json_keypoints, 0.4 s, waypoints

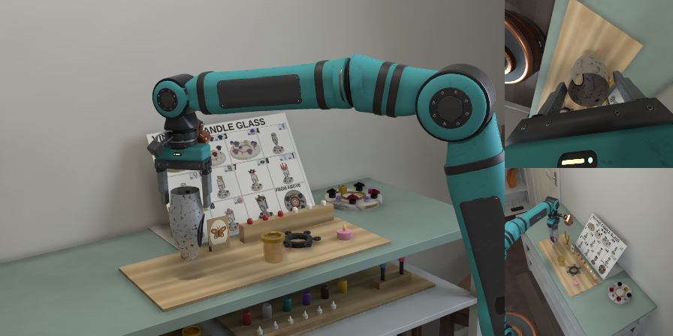R 569 493 982, 0 0 -100, 64 77 0, 86. Camera -759 833 1424, 90 -34 -27, -36 -93 -4
{"arm": {"points": [569.2, 493.2, 1102.1, 535.2, 452.2, 982.2, 602.6, 534.1, 982.0]}}

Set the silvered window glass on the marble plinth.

{"arm": {"points": [568.9, 492.7, 1102.1, 547.6, 467.0, 982.0, 590.4, 519.1, 982.2]}}
